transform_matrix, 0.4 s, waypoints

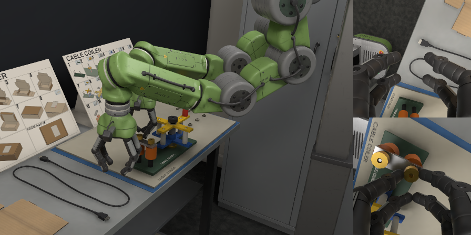R 469 160 125, 0 0 -100, 94 34 0, 18, tips 19 -18 147, 18 17 147, -18 7 144, -18 -7 144. L 382 453 177, 1 -1 -100, 98 22 0, 32, tips 19 24 147, 18 -23 146, -18 -24 147, -18 24 146. Base. Camera -96 1259 737, 34 -85 -41, -91 -40 7
right matrix: -0.341 0.940 -0.001 0.469 0.940 0.341 0.001 0.160 0.001 0.000 -1.000 0.125; gripper: 0.018; thumb: 0.019 -0.018 0.147; index: 0.018 0.017 0.147; middle: -0.018 0.007 0.144; ring: -0.018 -0.007 0.144
left matrix: -0.222 0.975 0.005 0.382 0.975 0.222 -0.006 0.453 -0.007 0.004 -1.000 0.177; gripper: 0.032; thumb: 0.019 0.024 0.147; index: 0.018 -0.023 0.146; middle: -0.018 -0.024 0.147; ring: -0.018 0.024 0.146
base: 0.000 0.000 0.000

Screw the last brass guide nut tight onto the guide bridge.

right matrix: -0.909 0.417 -0.002 0.481 0.417 0.909 -0.002 0.169 0.001 -0.003 -1.000 0.127; gripper: 0.029; thumb: 0.019 -0.023 0.147; index: 0.018 0.023 0.147; middle: -0.018 0.017 0.145; ring: -0.018 -0.017 0.145
left matrix: -0.213 0.977 0.006 0.382 0.977 0.214 -0.006 0.452 -0.007 0.004 -1.000 0.177; index: 0.018 -0.024 0.146; middle: -0.018 -0.025 0.146; ring: -0.018 0.024 0.147
